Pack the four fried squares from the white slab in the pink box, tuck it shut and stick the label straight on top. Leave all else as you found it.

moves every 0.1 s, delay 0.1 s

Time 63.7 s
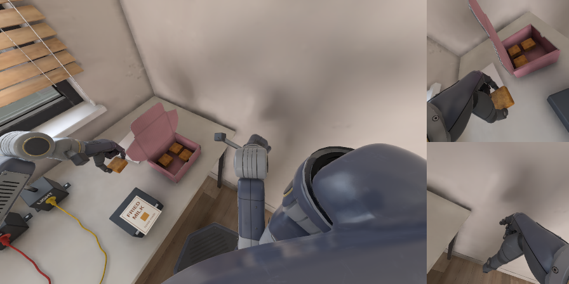C553 R529616327496597523559484579072t515488623i516605624m506544575r490540566l478539560e517622235 L405621315502599487462488408031t515486624i515424625m506456566r490459559l478459553e375586228

L526488459499504499500e502502473
L537488467499504499500e501501485
L545490479499504500500
L549492490499504500500
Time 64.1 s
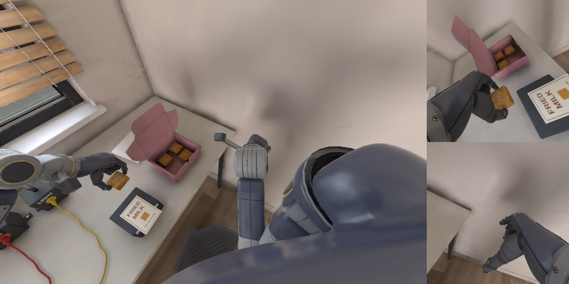C553 R529617327496597523559484579072t515488623i516605624m506544575r490540566l478539560e517622235 L417616299501599486457488410031t515486624i515424625m506456566r490459559l478459553e376587216

L549496505500504500500
L546499518500503500500
L542503529500503499500e503495553
L537507535500503499500e508495553
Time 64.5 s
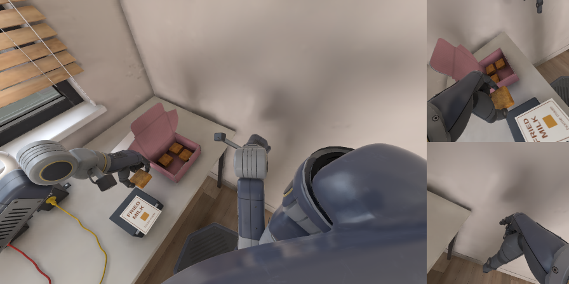C553 R529617327496597523559484579072t515488623i516605624m506544575r490540566l478539560e517622235 L437615303500599486452488413031t515486624i515424625m506456566r490459559l478459553e375587230

L533512538500503500500e513499550
L530516538e517503544
L527521537501502500500e519505537
L523523533501503500500
